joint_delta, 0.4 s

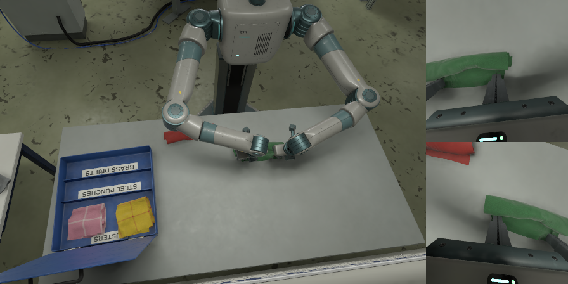R joints 81 22 -94 93 94 -89 -117, 550 -69 896, -25 -3 -97, -14 99 0, 2. L joints 79 26 -91 94 92 -90 -112, 557 100 896, -24 0 -97, 0 100 0, 2. Torso joints 748. Base. Camera 1030 -316 2045, -45 8 -89, 11 99 4

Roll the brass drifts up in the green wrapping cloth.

R527550496688369545671498 L526542491686372529649498 B500500500
